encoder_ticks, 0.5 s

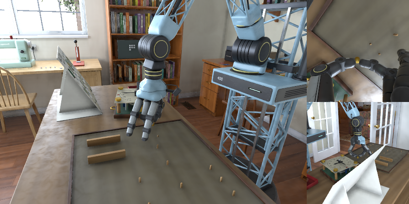R joints -7 31 0 118 1 32 -30, 614 70 42, 0 0 -100, 81 59 0, 7, tips 0 -18 158, 30 110 168, 0 13 160, -30 111 167. Torso joints 475. Base. Camera 912 663 396, -42 -83 -38, -89 45 2
1966,2401,2044,3387,2057,2409,1709,7,0,-18,158,30,110,168,0,13,160,-30,111,167,475,0,0,2048

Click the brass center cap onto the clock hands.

1974,2362,2045,3382,2055,2454,1702,0,0,-16,156,30,110,168,0,11,158,-30,110,168,475,0,0,2048
